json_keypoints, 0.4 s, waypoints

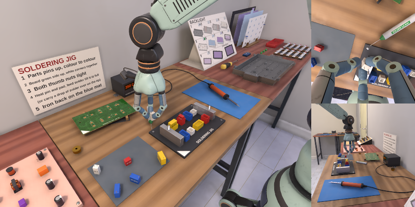R 402 151 920, 0 1 -100, -31 -95 -1, 12, tips 0 -14 146, 12 7 147, -12 7 147. Base. Camera 81 491 1269, 55 -62 -56, -76 -65 -2
{"arm": {"points": [401.9, 149.8, 1040.1, 406.7, 165.8, 920.2, 397.0, 135.5, 920.0], "thumb": [0.0, -13.5, 146.4], "index": [12.4, 6.9, 147.2], "middle": [-12.3, 6.6, 146.9]}, "base": [0.0, 0.0, 0.000]}

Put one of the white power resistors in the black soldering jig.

{"arm": {"points": [377.3, 57.7, 1040.1, 379.0, 68.1, 920.2, 375.0, 48.5, 920.1], "thumb": [0.0, -13.0, 146.6], "index": [8.7, 6.2, 145.6], "middle": [-8.5, 6.6, 145.4]}, "base": [-0.2, 0.0, 0.000]}
